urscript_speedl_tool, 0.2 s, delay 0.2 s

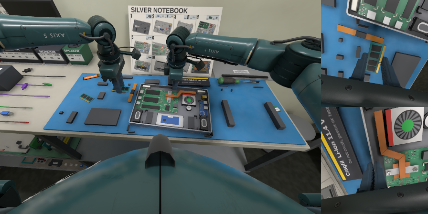R 63 396 431, 4 100 8, -10 8 -99, 3. L -163 359 386, 0 100 0, -7 0 -100, 29. Base. Head 0 52. Camera 441, 0 78 62, 100 0 0

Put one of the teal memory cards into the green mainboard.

speedl(in_tool([0.000, 0.000, 0.000, 0.00, 0.00, 0.00]), a=5) # right
rq_move(255) # right
speedl(in_tool([0.000, 0.000, 0.000, 0.00, 0.00, 0.00]), a=5) # left
rq_move(215) # left
set_base([0.000, 0.000, 0.00])
set_head([0.00, 0.00])
